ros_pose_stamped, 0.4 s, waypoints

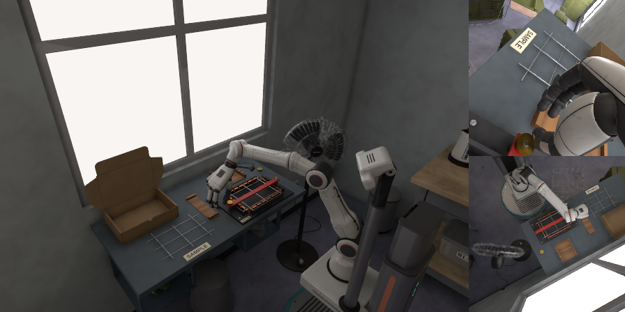R 617 311 72, 0 0 -100, 0 100 0, 29, tips 22 47 174, 33 97 178, 9 97 178, -14 57 94, -30 55 85. Base. Camera -381 1093 1101, 65 -56 -51, -66 -75 0
pose: {position: {x: 0.6169, y: 0.3108, z: 0.0721}, orientation: {x: -0.002, y: 1.000, z: 0.000, w: 0.002}}
gripper: {position: 0.0291}
thumb: {thumb_x: 0.0223, thumb_y: 0.0468, thumb_z: 0.1742}
index: {index_x: 0.0332, index_y: 0.0969, index_z: 0.1776}
middle: {middle_x: 0.0088, middle_y: 0.0973, middle_z: 0.1777}
ring: {ring_x: -0.0141, ring_y: 0.0571, ring_z: 0.0938}
little: {little_x: -0.0304, little_y: 0.0552, little_z: 0.0847}
base: {forward: 0.0000, left: 0.0000, turn_left: 0.000}

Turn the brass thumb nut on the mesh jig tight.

pose: {position: {x: 0.5911, y: 0.2870, z: 0.0712}, orientation: {x: -0.002, y: 1.000, z: 0.006, w: 0.002}}
gripper: {position: 0.0449}
thumb: {thumb_x: 0.0210, thumb_y: 0.0300, thumb_z: 0.1774}
ring: {ring_x: -0.0141, ring_y: 0.0572, ring_z: 0.0937}
little: {little_x: -0.0301, little_y: 0.0552, little_z: 0.0847}
base: {forward: 0.0000, left: -0.0001, turn_left: 0.000}
